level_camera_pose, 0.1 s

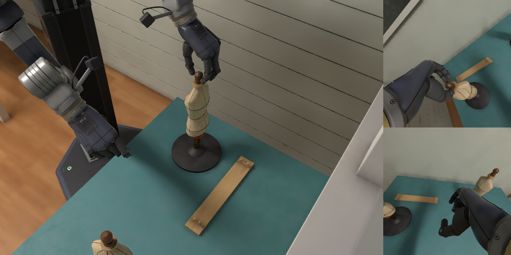R -162 717 550, 34 91 24, 58 0 -82, 30, tips 16 16 107, 16 78 108, 6 44 74, -10 40 66, -22 40 59. L 23 649 726, -1 100 -1, -79 0 61, 26, tips 15 -26 124, 24 -68 125, 6 -67 125, -10 -40 66, -21 -40 59. Base. Camera 989, 1 77 64, 100 -1 0
R459679387534591524558500418030t500500500i500500500m500500500r500500500l500500500 L506662432499600499421500561026t500500500i500500500m500500500r500500500l500500500 B500500500

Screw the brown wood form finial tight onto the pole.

Rt499500500l501500499 L506662431500600500405500530026t501500500i500499500
